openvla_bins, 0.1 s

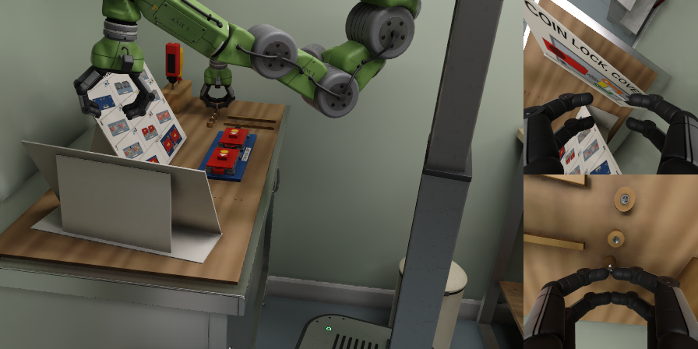R -153 -235 1927, -8 80 59, -99 -2 -10, 3, tips 18 -10 131, 18 9 131, -18 6 130, -18 -6 130. L -286 -111 1075, -19 91 36, -90 -2 -43, 45, tips 18 31 131, 18 -30 131, -18 -30 131, -18 29 130. Base. Camera 621, 6 -91 -41

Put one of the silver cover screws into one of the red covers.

129 125 122 128 128 128 0 128 128 128 128 128 128 128 128 128 128 128 128 128 128 128 128 128 128 90 128 128 128 128 128 128 128 128 128 128 128 128 128 128 128
